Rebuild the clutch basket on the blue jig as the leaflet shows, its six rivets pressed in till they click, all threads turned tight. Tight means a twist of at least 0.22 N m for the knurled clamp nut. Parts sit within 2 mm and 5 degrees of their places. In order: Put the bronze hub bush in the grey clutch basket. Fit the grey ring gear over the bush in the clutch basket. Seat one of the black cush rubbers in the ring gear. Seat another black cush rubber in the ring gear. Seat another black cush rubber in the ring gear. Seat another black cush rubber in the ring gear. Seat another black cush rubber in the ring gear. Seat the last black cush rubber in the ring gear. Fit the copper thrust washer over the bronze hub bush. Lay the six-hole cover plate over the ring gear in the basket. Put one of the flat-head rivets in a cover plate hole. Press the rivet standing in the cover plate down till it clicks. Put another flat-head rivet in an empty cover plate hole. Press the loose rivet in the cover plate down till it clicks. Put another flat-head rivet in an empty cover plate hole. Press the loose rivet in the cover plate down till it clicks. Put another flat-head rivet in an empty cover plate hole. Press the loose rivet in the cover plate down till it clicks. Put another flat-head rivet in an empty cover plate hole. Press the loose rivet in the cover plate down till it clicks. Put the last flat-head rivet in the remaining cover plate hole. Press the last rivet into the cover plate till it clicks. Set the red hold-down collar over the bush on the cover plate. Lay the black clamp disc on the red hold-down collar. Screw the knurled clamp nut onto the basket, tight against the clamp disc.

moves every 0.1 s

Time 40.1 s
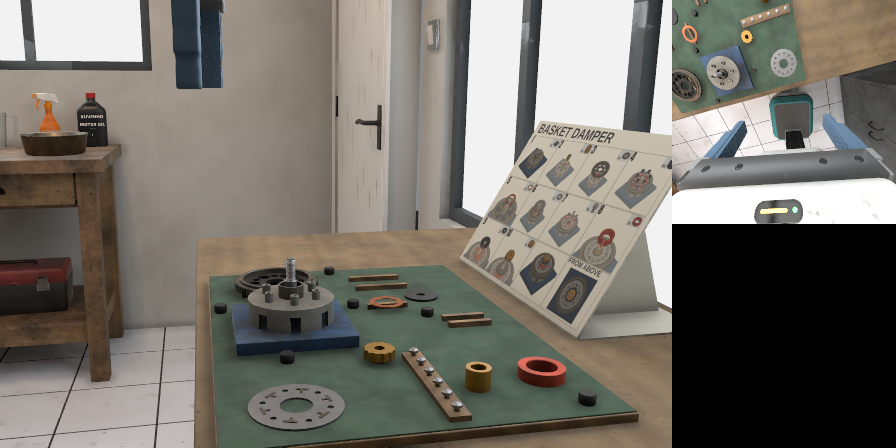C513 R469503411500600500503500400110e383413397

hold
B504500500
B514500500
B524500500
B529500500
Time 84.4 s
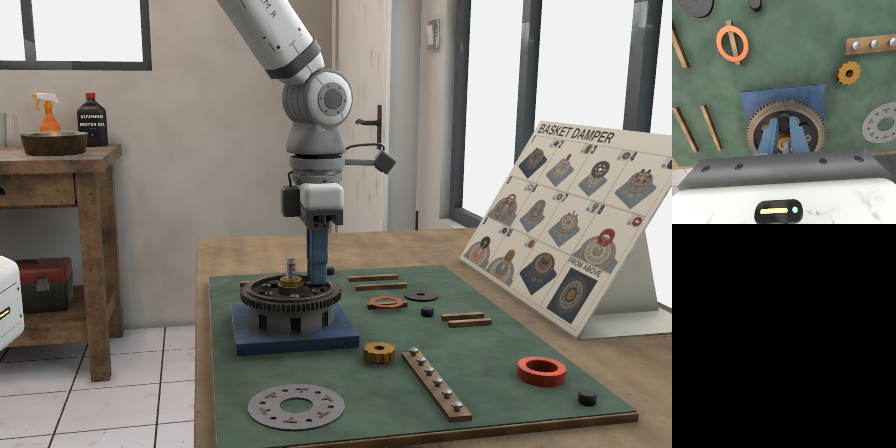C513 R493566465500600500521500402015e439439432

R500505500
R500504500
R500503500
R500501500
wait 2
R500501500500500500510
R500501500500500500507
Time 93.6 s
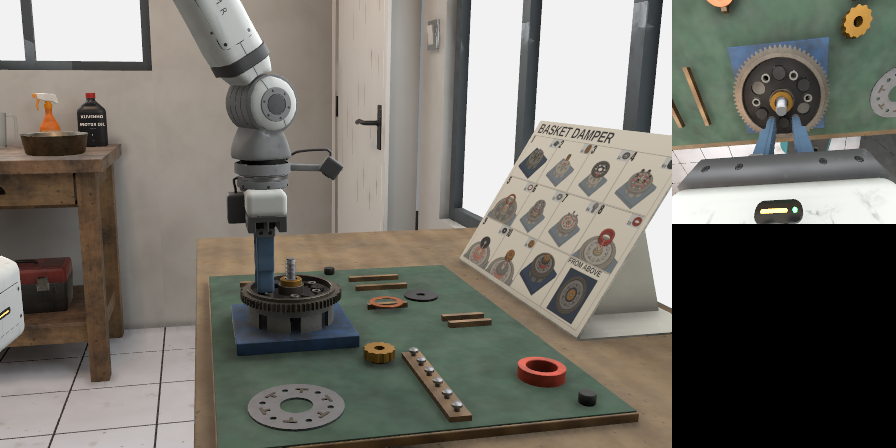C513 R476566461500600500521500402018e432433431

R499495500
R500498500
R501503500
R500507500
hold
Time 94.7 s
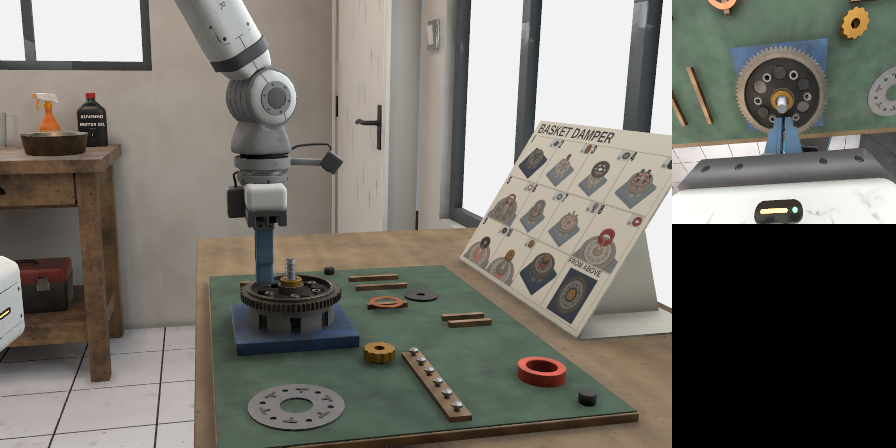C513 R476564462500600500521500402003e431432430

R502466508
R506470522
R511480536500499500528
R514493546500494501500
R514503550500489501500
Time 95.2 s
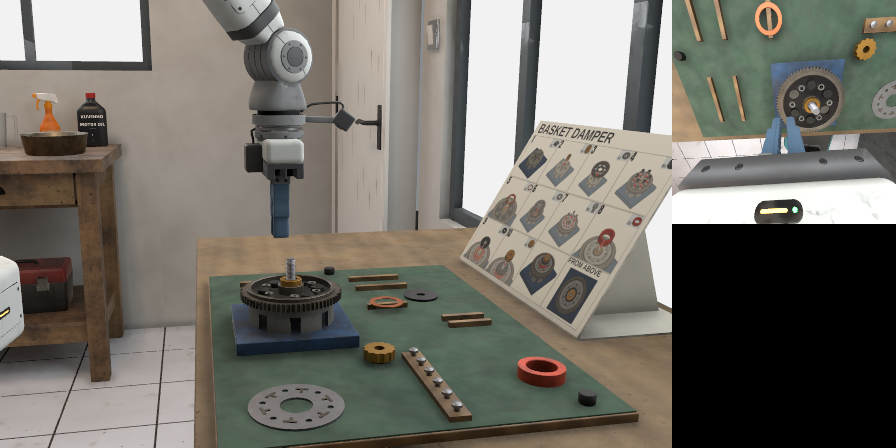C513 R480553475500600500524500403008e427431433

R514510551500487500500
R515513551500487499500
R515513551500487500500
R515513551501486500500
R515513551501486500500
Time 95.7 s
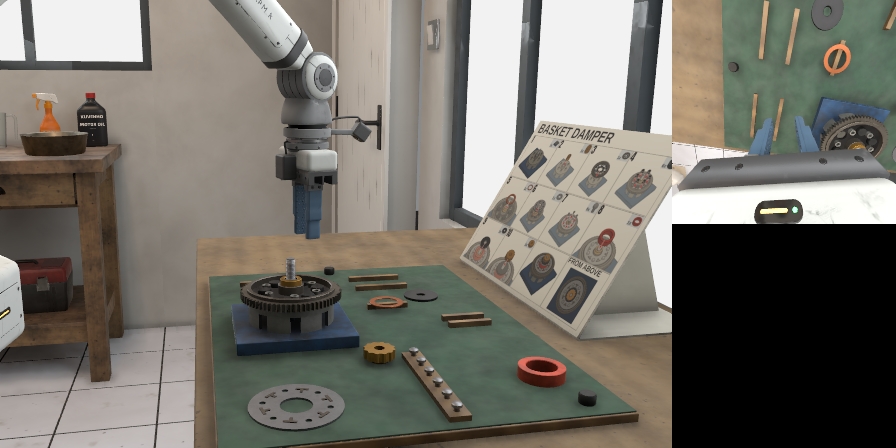C513 R489559505500600500549500413031e435446449

R514513551501487500500
R514514550501487499500
R514516547501488499500
R512520539500491500500
R509524530500494500500
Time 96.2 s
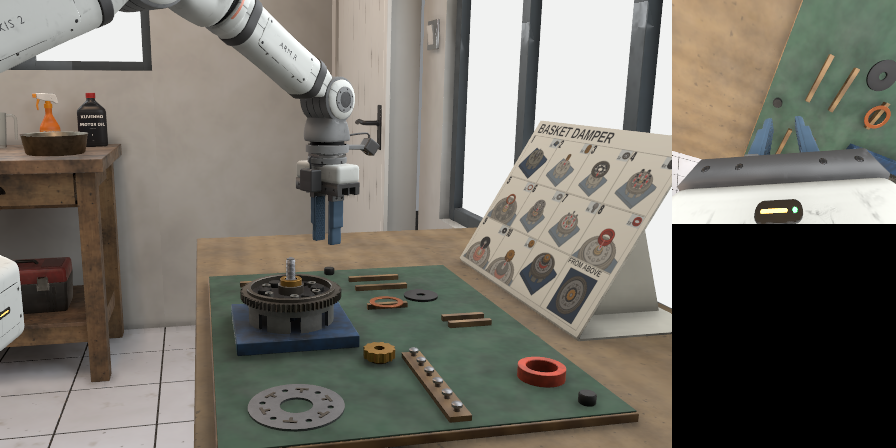C513 R495568529499600499566500425031e440468464

R505522517
R502516506
R500508500
hold
hold
hold
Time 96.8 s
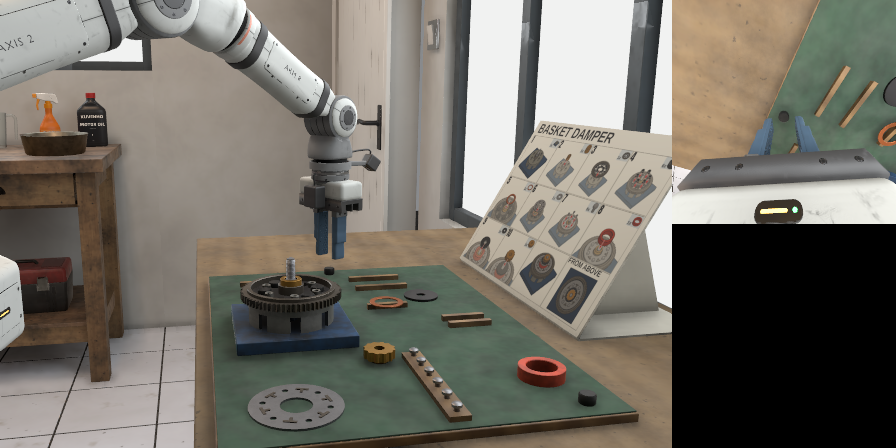C513 R496574532500600500567500425031e442476468

hold
R500506500
R499511500
R499514500
R499513500
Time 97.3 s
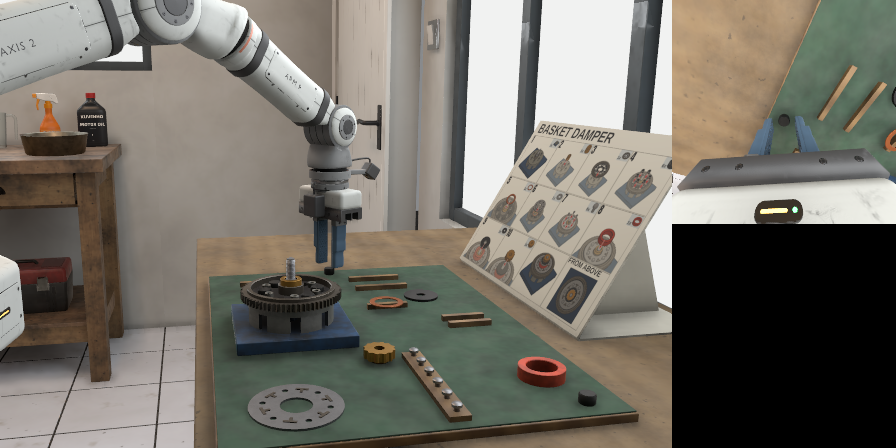C513 R496579532500600500567500425031e442478468

R500509500
R500503500
hold
R500499499500500500469
hold
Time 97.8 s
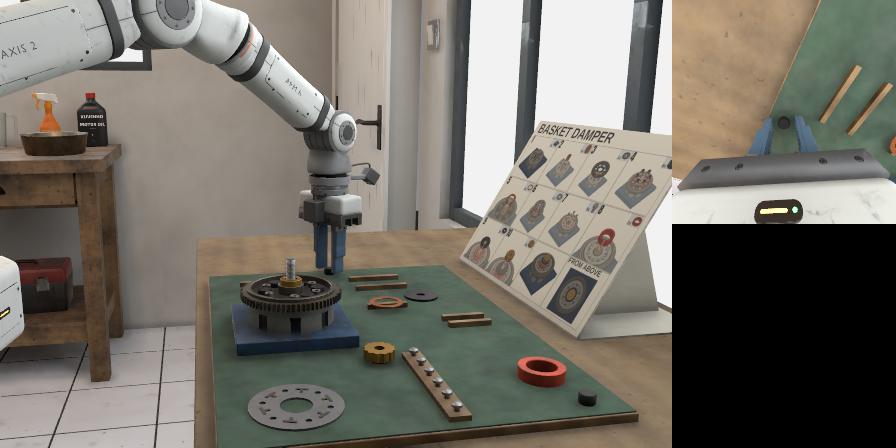C513 R496580532500600500567500425031e442479469

hold
hold
hold
hold
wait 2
R499494499
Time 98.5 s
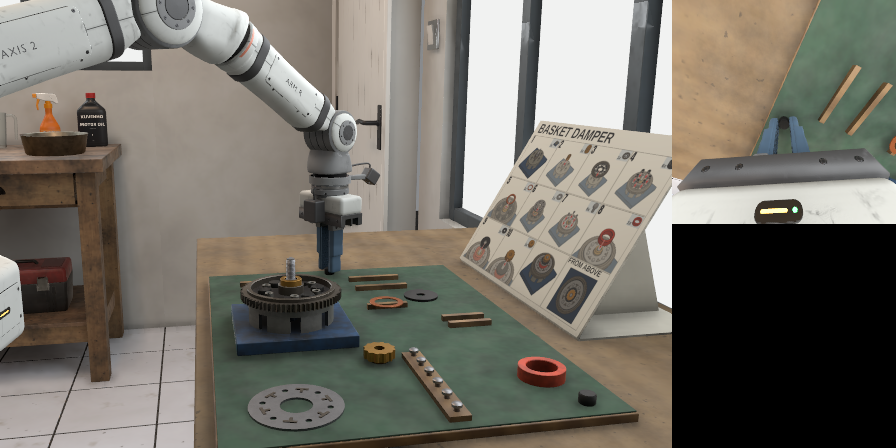C513 R496580532500600500567500425015e442479469

R499487496
R497480485
R496478473500499500500
R495478461500495500500
R494481454500490500500
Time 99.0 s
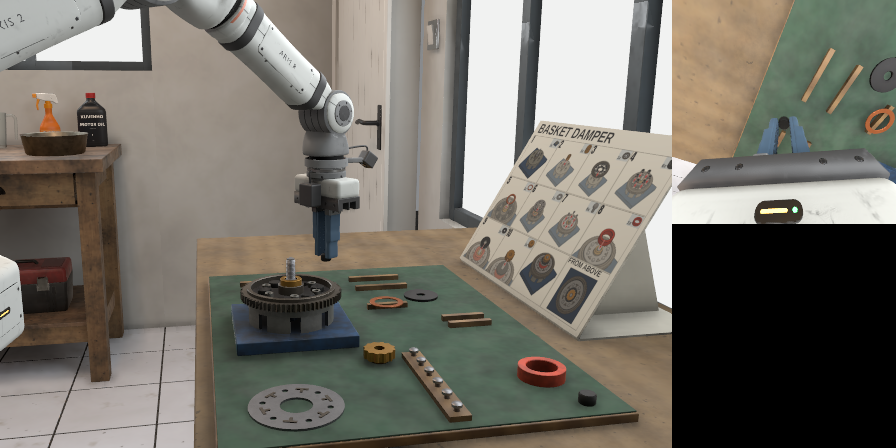C513 R494571521500600500569500427015e441465462

R492484450500486500500
R492486448500484501500
R492487448499482501500
R493487448499482500500
R492488448499482500500
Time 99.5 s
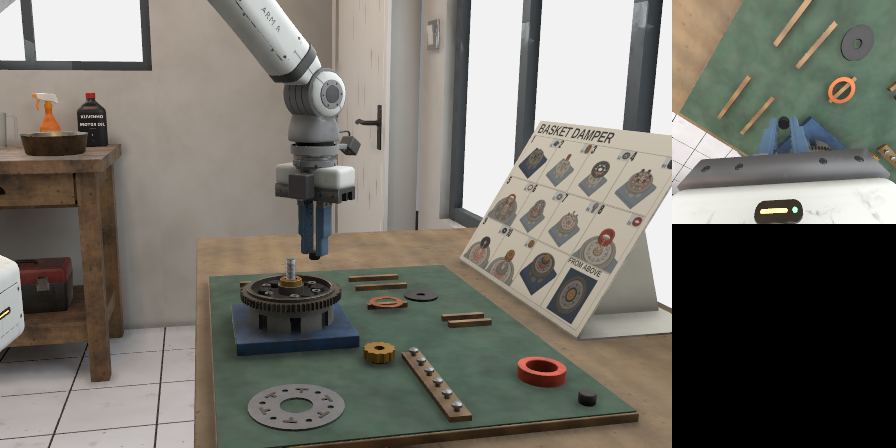C513 R491564494500600500587500451015e437446446

R492490449500483500500
R493496453500487500500
R494502460499493500500
R496508475499497500500
R499511489
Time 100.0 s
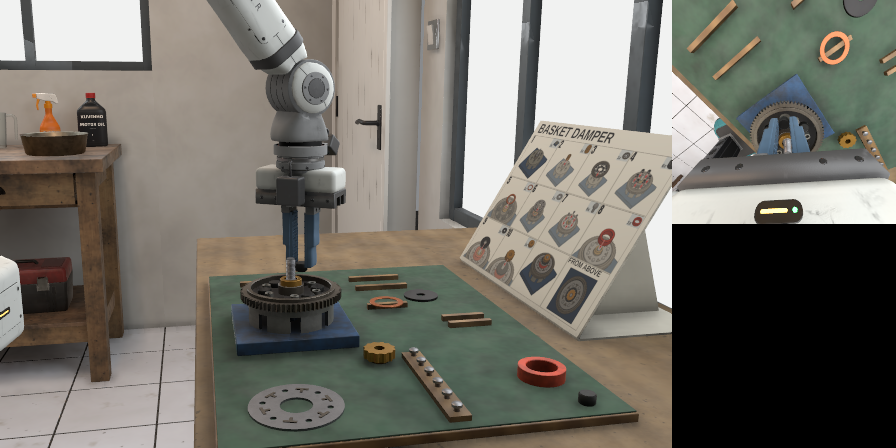C513 R488563472500600500595500468015e435437435

R500508497
hold
hold
hold
hold
hold
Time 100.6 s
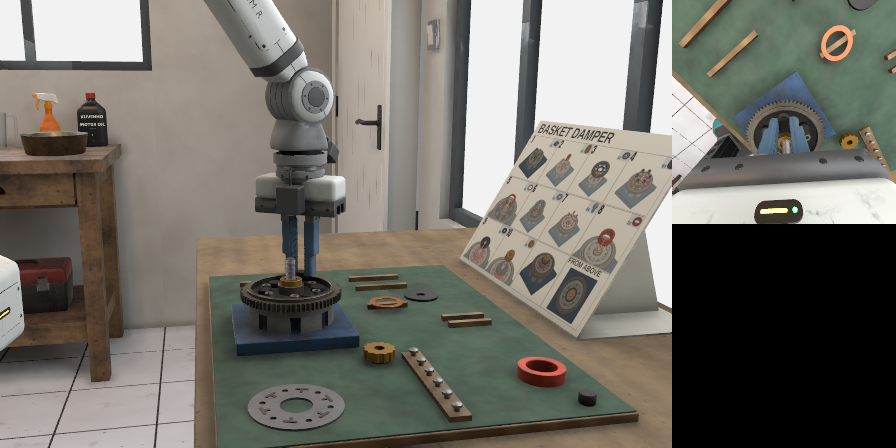C513 R488565471500600500595500469015e436438435

R500502500
R500504501
R500506501
R500505500
hold
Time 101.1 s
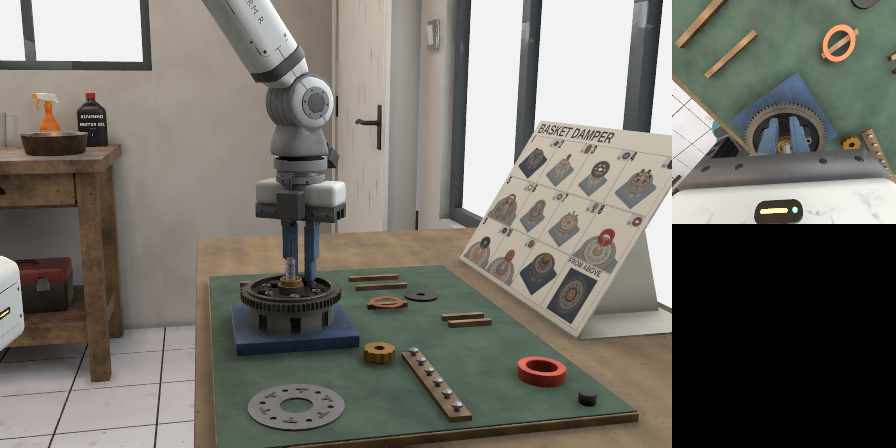C513 R488567472500600500595500468015e437439436

hold
R500501500500500500510
R500501500500500500507
hold
hold
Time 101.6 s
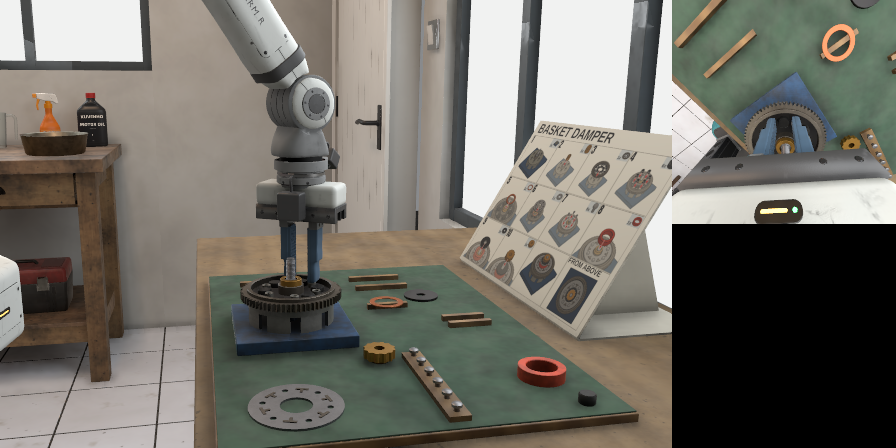C513 R488567471500600500595500469022e437439436

R499500500
R499498500
R499495500500500500484
R500495500
hold
R500503500
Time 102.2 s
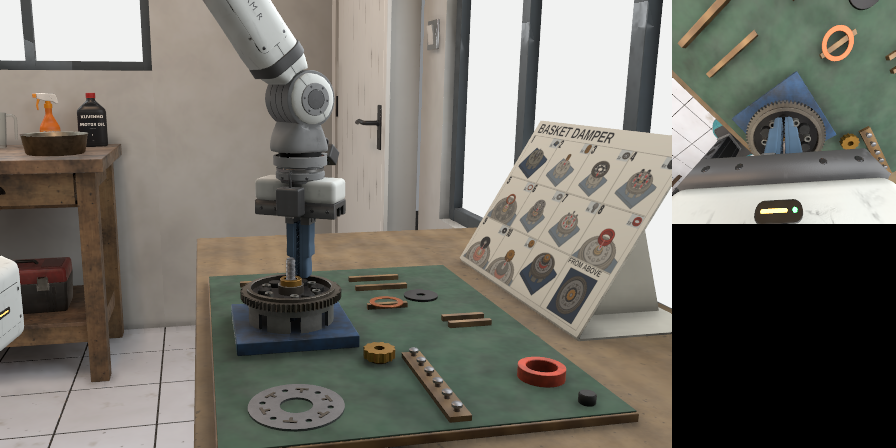C513 R488565471500600500595500469003e436438435

R500507500
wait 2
R500501500
hold
R500500500
R500495500
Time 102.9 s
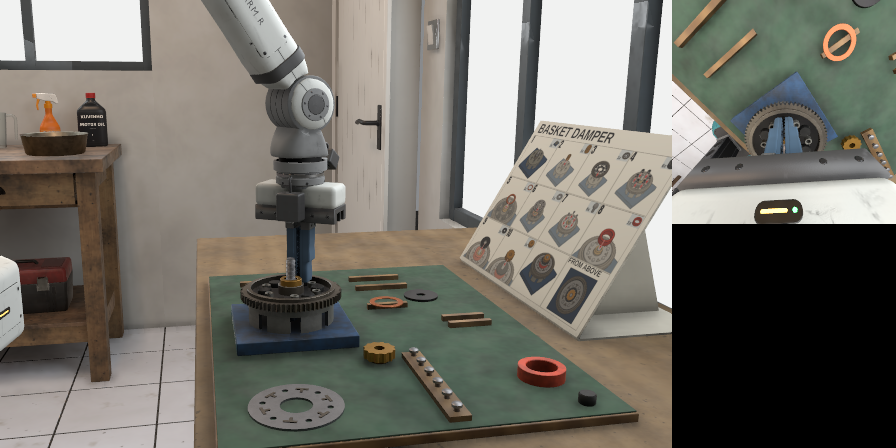C513 R488567471500600500595500468003e437439436

R501488499
R509479493
R519476485500500500528
R531483477
R538493471
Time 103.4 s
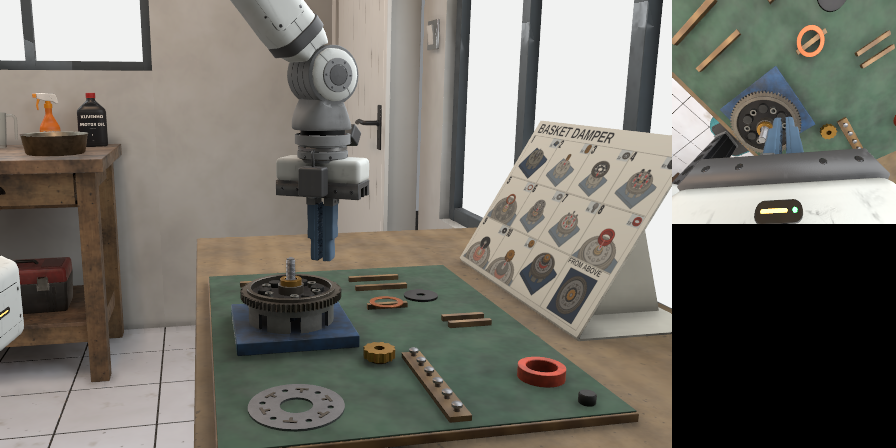C513 R495558466500600500595500469005e437436430

R542501468
R543505467
R544507467
R544508467
R544508467
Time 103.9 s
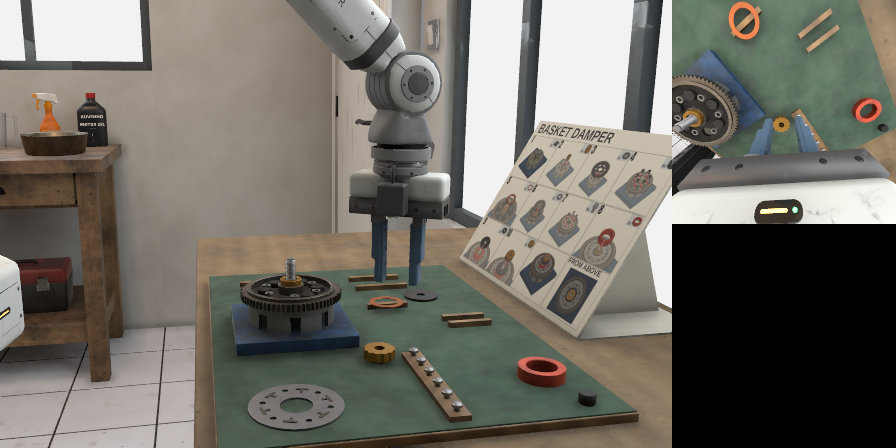C513 R521561447500600500595500469031e450444423

R543507467
R543507467
R543508466
R543508466
R543508467
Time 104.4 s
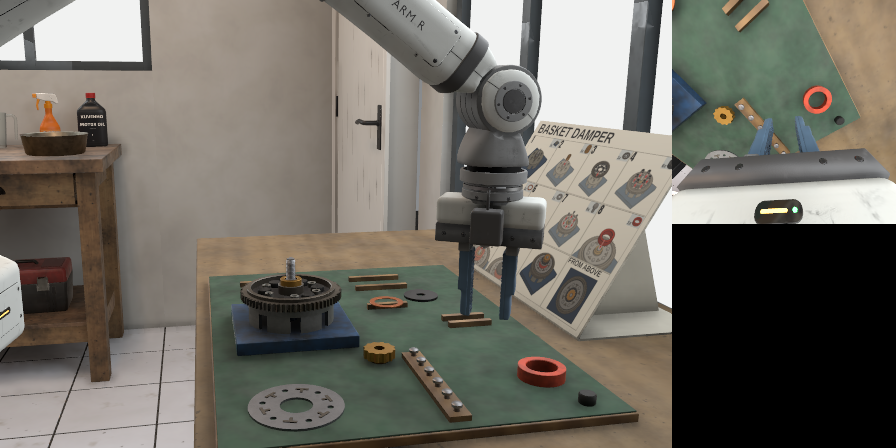C513 R544565430500600500595500469031e464458415

R543508468
R542510468
R538512471500500500500
R532514475
R520515484
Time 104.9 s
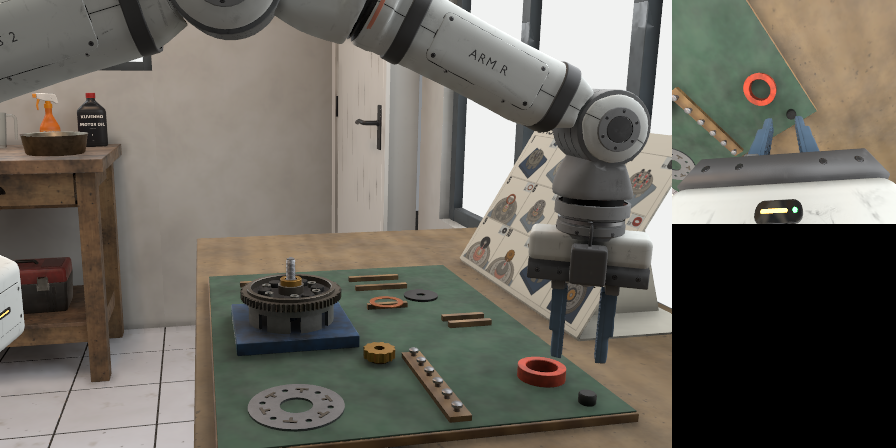C513 R564571415499600500595501469031e476479407

R509513493
R503507499
hold
R500500500
hold
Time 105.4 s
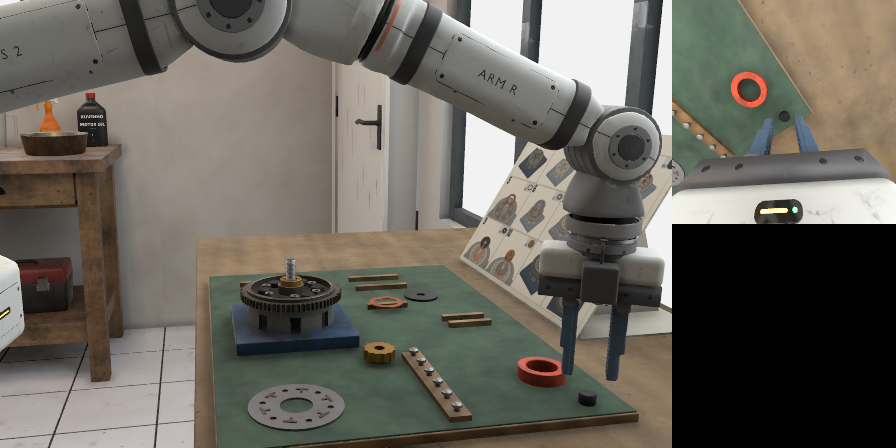C513 R565574414500600500595500469031e478485406

hold
R500505500
R500511499
R500515499
R500513499
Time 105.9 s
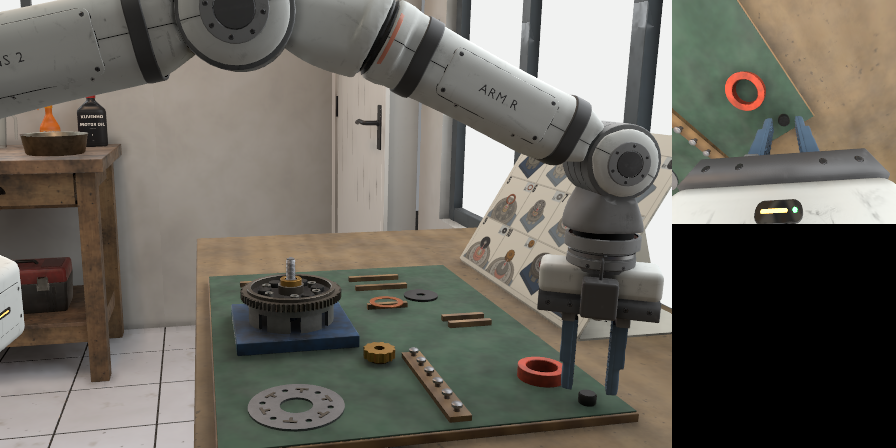C513 R565578414500600500595500469031e479487406

R499508500
hold
hold
R500499500500500500469
hold
hold
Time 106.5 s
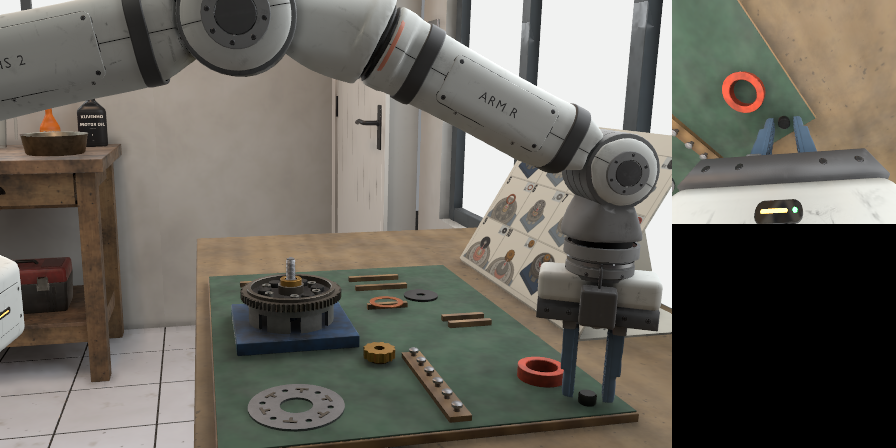C513 R565580414500600500595500469027e479488406

hold
R500500500
hold
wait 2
R500494500
R499486500
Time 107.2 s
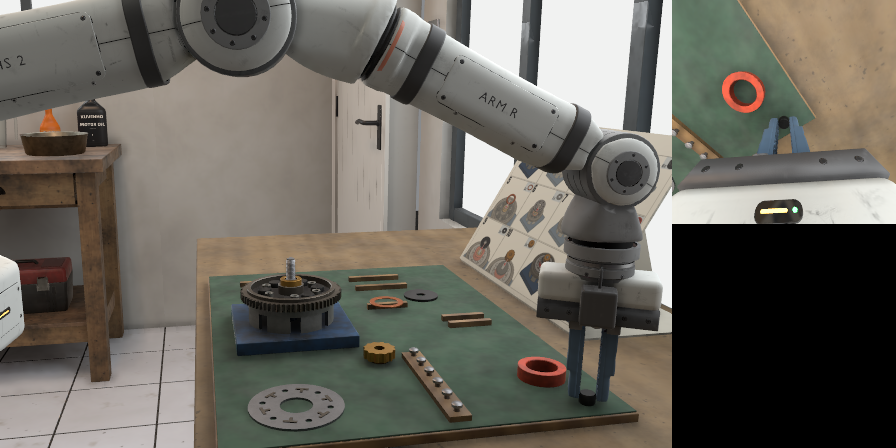C513 R565579414500600500595500469015e479488406

R494475502
R487469506
R475471513
R463480519500500500500
R455487523
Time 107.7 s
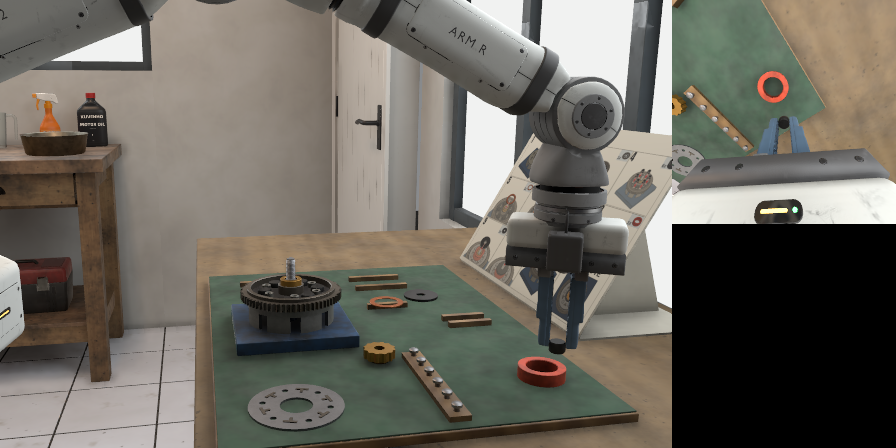C513 R558568418500600500595500469015e472469408

R453491524
R452494524
R452495525
R451495525
R451496525
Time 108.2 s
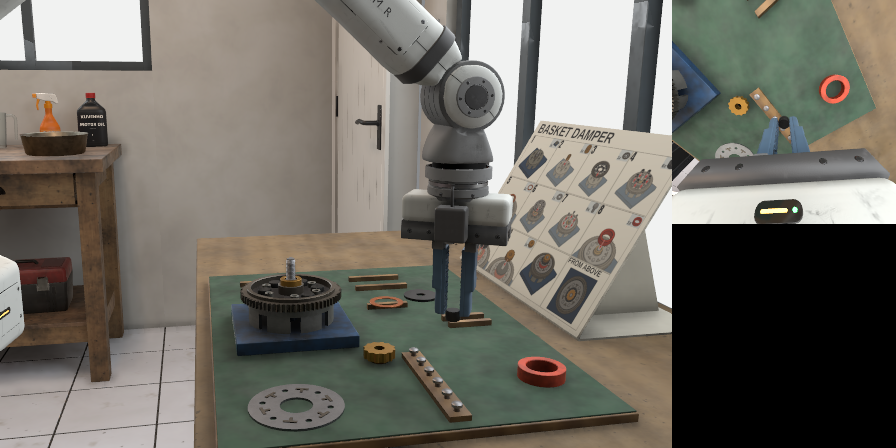C513 R532564430501600500595499469015e457449414

R451496525
R452495525
R452495525
R452496524
R452497524
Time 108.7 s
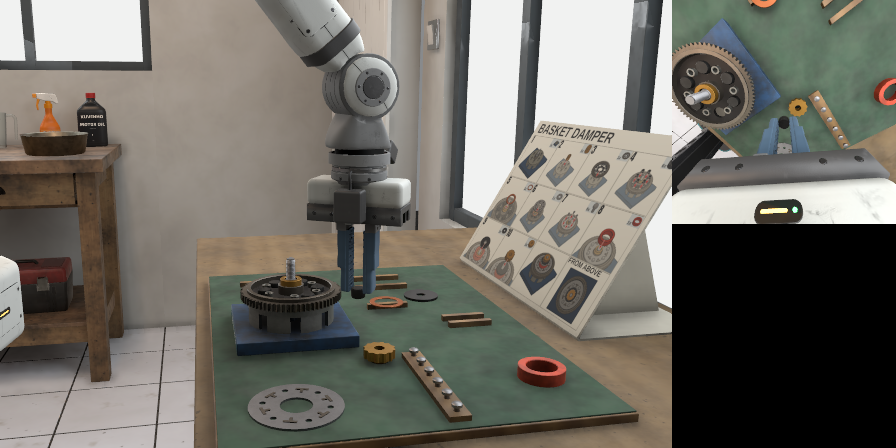C513 R506562443501600500595500469015e443437420

R453498524
R456501522
R462505519
R476509513
R489510506
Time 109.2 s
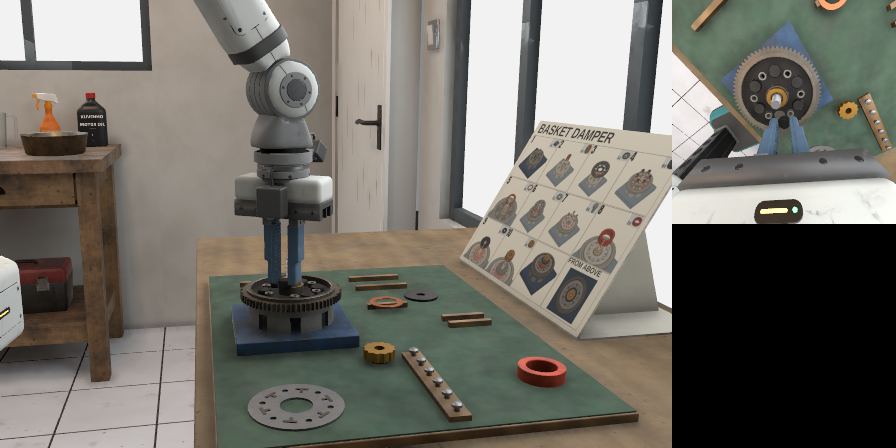C513 R483563454500600500595500469015e433431426

R497507502
hold
hold
hold
hold
R500502500
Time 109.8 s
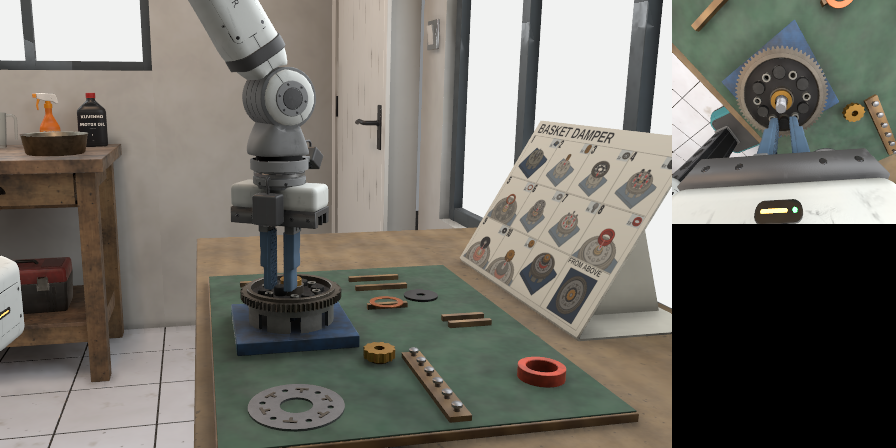C513 R482565455500600500595500469015e434432426

R499504500
R500505500
R500505500
hold
hold
